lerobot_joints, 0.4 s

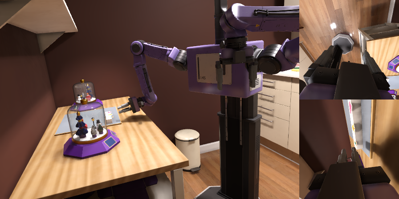R joints 136 52 -38 128 -69 107 48, 370 -537 80, 89 -42 -19, -17 8 -98, 19. L joints 149 68 57 128 79 119 -120, 361 250 302, 0 0 -100, 71 -71 0, 94. Torso joints 757. Base. Camera 1022 619 459, -60 -76 -24, -77 63 -10
{"right_j1.pos": 135.8, "right_j2.pos": 52.2, "right_j3.pos": -38.2, "right_j4.pos": 127.8, "right_j5.pos": -69.0, "right_j6.pos": 107.1, "right_j7.pos": 48.5, "right_grip.pos": 20, "left_j1.pos": 149.1, "left_j2.pos": 68.1, "left_j3.pos": 57.3, "left_j4.pos": 127.6, "left_j5.pos": 79.2, "left_j6.pos": 119.3, "left_j7.pos": -120.5, "left_grip.pos": 100, "t1.pos": 757.2, "forward.pos": 0.0, "left.pos": 0.0, "turn_left.pos": 0.0}

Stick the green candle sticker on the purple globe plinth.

{"right_j1.pos": 130.0, "right_j2.pos": 58.8, "right_j3.pos": -29.3, "right_j4.pos": 119.2, "right_j5.pos": -67.0, "right_j6.pos": 101.5, "right_j7.pos": 47.8, "right_grip.pos": 20, "left_j1.pos": 149.1, "left_j2.pos": 68.2, "left_j3.pos": 57.3, "left_j4.pos": 127.5, "left_j5.pos": 79.2, "left_j6.pos": 119.4, "left_j7.pos": -120.5, "left_grip.pos": 100, "t1.pos": 757.3, "forward.pos": 0.0, "left.pos": 0.0, "turn_left.pos": 0.0}
